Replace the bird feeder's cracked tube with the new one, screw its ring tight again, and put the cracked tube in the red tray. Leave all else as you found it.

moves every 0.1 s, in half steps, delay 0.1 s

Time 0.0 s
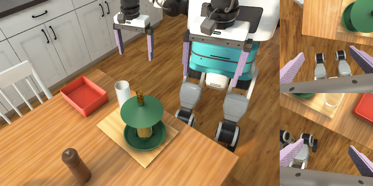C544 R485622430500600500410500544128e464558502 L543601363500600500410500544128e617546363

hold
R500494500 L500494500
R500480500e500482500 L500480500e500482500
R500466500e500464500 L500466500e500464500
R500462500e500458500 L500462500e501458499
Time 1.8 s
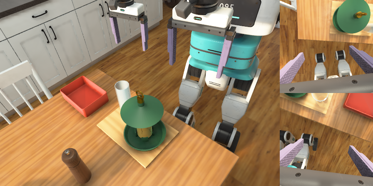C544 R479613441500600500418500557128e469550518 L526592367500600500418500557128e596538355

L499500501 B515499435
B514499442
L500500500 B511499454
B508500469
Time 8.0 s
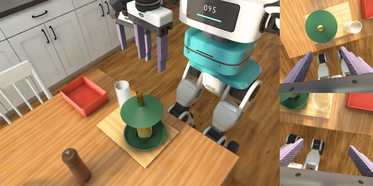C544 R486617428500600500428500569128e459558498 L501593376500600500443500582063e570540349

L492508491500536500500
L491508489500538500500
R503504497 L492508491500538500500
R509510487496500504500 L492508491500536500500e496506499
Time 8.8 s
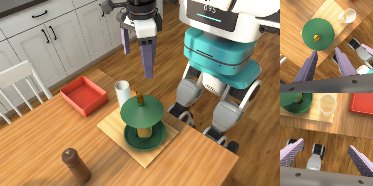C544 R490623419492599492428500569128e459557487 L497597371500600500495500600050e567545348

R546548421476500521500 L491508489500536500500
R548548419474500520500e521492398 L489510488500536500500
R548548419476500521500e530498388 L488512487500536500500
R545546419474500523500 L488512484500536500500
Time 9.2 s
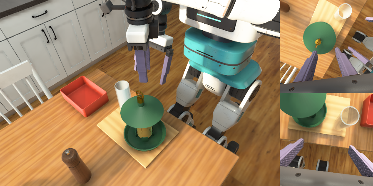C544 R500634402476594476428499569128e463556464 L495599369500600500523500597050e565548348

R539548420474500523500 L488512484499538501500
R525548423474500523500 L486512485499538501500e493506502
R507552429476500521500 L486512485500536500500e490504505
R480554435477500520500 L488510487500534500500
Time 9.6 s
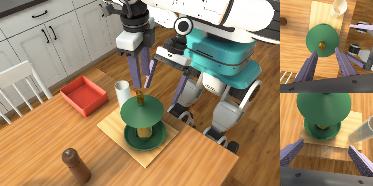C544 R507644385460583460428499570128e473562442 L492602365500600500549500587050e563550348

R466548445478498518500 L489510488499530501500
R468534464484498512500 L491508492499520501500
R478520480491500508500 L496504496500512500500
R487508491 L499502499
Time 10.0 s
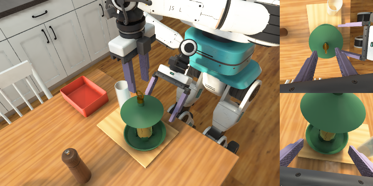C544 R502654375452572450428500569128e475569437 L490604363500600500565500576050e562552349

R496502496
hold
hold
R497504497499500501500 L500506500500502500486
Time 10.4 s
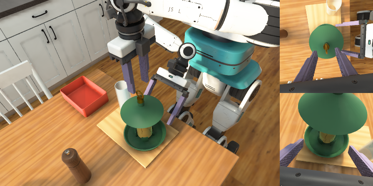C544 R501654374451571450428500569128e475569437 L490604363500600500566500575050e562552349

R491510492 L500516500500504500500
R485518487 L500530500500506500500
R482524481 L500540500500508500500
R482530481 L500542500
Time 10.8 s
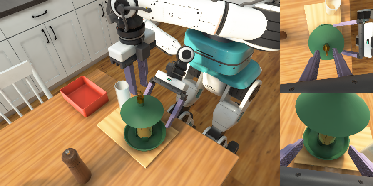C544 R498658372451571449428500570128e475571437 L490610363500600500569500572036e562555347

R485530484 L499536499
R491526489 L501526499
R497522495 L500516500
R499516499 L500508500
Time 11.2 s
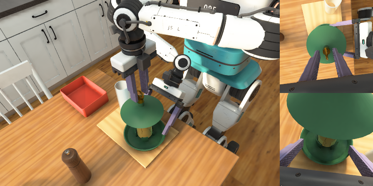C544 R496663369451570449428500569128e475575436 L490615363500600500570500572036e562558345

R500514503
hold
R500516503 L499500499500500500464
hold
hold
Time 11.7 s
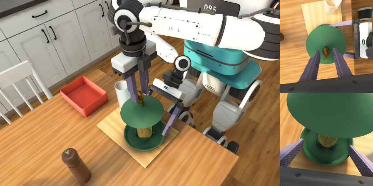C544 R496663369450569448428500570128e475575436 L490616363500600500570500572036e562558345

hold
hold
hold
hold
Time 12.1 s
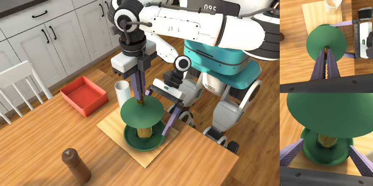C544 R496663369450569448428500570128e475575436 L490616363500600500570500572005e562558345

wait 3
L500502500500456500500e504490501
L500502500500408500500
L500502500500388500500
L500502500500388500500e502486504
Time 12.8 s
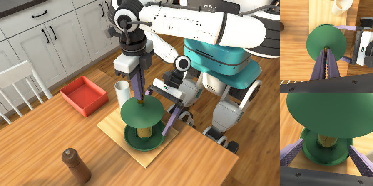C544 R496663369450569448428500570128e475575436 L490616363500600500534500594005e562556346

L500502500500388500500
L500502500500388500500
L500502500500388500500e503484505
L499502501500388500500
